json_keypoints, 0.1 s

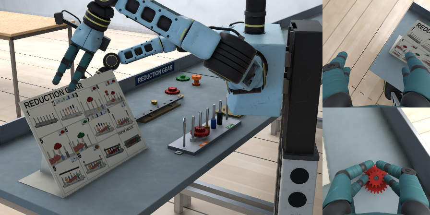R 689 -181 70, 46 45 -77, 71 -71 0, 3, tips 19 -12 127, 19 7 125, -19 23 130, -19 -24 130. L 487 467 401, 47 6 -88, 13 -99 0, 112, tips 19 66 131, 19 -66 131, -19 -66 131, -19 66 131. Base. Camera 82 1578 733, 16 -93 -34, -99 -16 0
{"right": {"points": [634.4, -235.0, 161.9, 681.0, -172.6, 69.9, 697.2, -188.9, 69.9], "thumb": [18.6, -12.4, 126.8], "index": [18.6, 6.7, 124.9], "middle": [-18.6, 23.1, 130.2], "ring": [-18.6, -24.3, 130.5]}, "left": {"points": [431.2, 459.6, 507.2, 496.0, 401.6, 401.5, 478.3, 532.1, 401.1], "thumb": [18.6, 66.1, 131.0], "index": [18.6, -66.1, 131.0], "middle": [-18.6, -66.1, 131.0], "ring": [-18.6, 66.1, 131.0]}, "base": [0.0, 0.0, 0.000]}

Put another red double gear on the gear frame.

{"right": {"points": [634.4, -236.5, 161.6, 681.0, -174.1, 69.7, 697.1, -190.2, 69.7], "thumb": [18.6, -12.2, 126.7], "index": [18.6, 6.1, 124.8], "middle": [-18.6, 3.7, 123.3], "ring": [-18.6, -4.3, 123.5]}, "left": {"points": [431.3, 457.6, 508.0, 496.1, 399.7, 402.2, 478.4, 530.2, 402.0]}, "base": [-25.2, -53.0, 0.000]}
